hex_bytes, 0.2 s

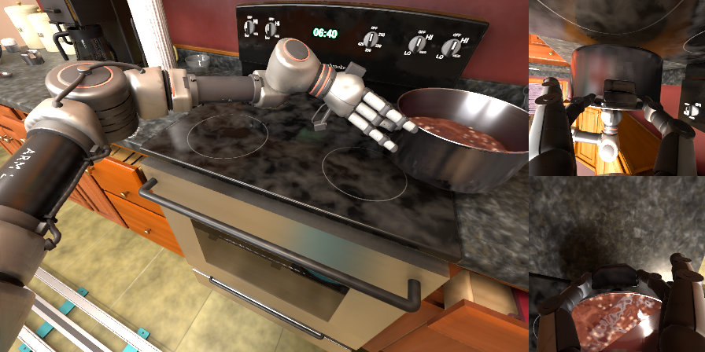R 534 229 387, 26 96 -5, -17 -1 -99, 61, tips 0 -43 145, 23 82 144, 0 35 146, -23 82 144. L 261 235 436, 92 37 -14, 15 0 99, 63, tips 0 43 145, 23 -87 141, 0 -37 146, -23 -84 143. Base. Camera 373, 0 68 73, 100 0 0

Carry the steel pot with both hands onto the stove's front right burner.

800800800800800800A2B8008008008008008008008008008008008008008008008008008009E88008008008008008008008008008008008008A3A1E7CF
